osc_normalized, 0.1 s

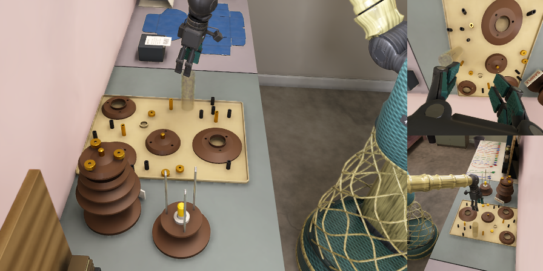R 679 -522 1070, 13 -13 -98, 74 67 0, 73. Base. Camera 1189 420 1765, -39 -62 -69, -87 49 5

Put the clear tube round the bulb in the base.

[-0.069, -0.112, -0.061, 0.041, 0.043, 0.078, -0.30, 0.000, 0.000, 0.000]
